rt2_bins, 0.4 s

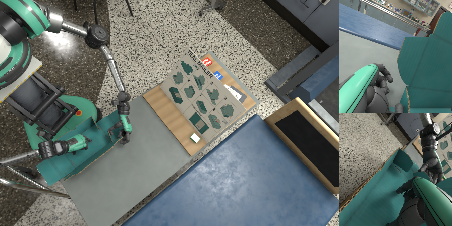R 453 -71 16, 14 -3 -99, 22 98 0, 56, tips 14 -2 126, 13 94 127, 6 44 63, -10 43 56, -22 42 51. L 575 43 43, -13 -86 -49, -99 14 1, 32, tips 16 -15 107, 16 -79 108, 6 -44 74, -10 -41 66, -21 -39 59. Base. Camera 852 -120 1141, -11 37 -92, 84 53 12

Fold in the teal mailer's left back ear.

0 128 128 128 128 128 128 146 129 131 128 128 126 128 128 128 128 128 128 128 128 128 128 119 108 130 124 128 127 169 128 128 128 128 128 128 128 128 128 128 128 128 128 128 128 128 128 128
